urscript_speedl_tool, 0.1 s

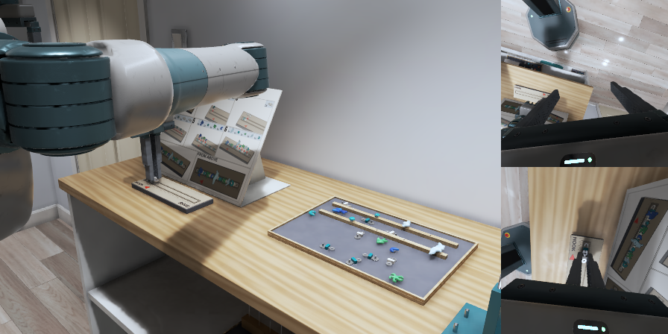R -263 416 1088, 1 100 0, 69 0 72, 12. L -557 154 1053, 0 100 0, -94 0 34, 128. Base. Camera 456, 0 34 94, 100 1 0

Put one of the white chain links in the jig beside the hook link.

speedl(in_tool([0.000, 0.000, 0.016, 0.00, 0.00, 0.00]), a=5) # right
rq_move(255) # right
speedl(in_tool([0.000, 0.000, 0.000, 0.00, 0.00, 0.00]), a=5) # left
rq_move(0) # left
set_base([0.000, 0.000, 0.00])
